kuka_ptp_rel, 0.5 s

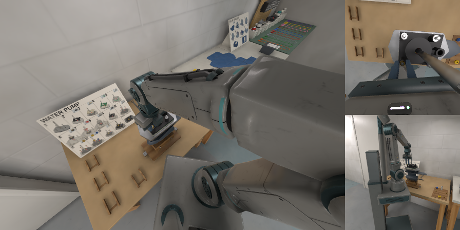R joints -25 -11 31 128 8 55 -9, 223 283 311, 5 10 -99, 87 -50 -1, 19. Torso joints 464. Base. Head 9 55. Camera -5 161 740, 57 9 -82, 15 -99 0

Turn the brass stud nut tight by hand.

PTP_REL {A1 2.74, A2 -0.41, A3 3.24, A4 0.03, A5 -1.04, A6 -0.14, A7 16.69}
GRIP(9.7)
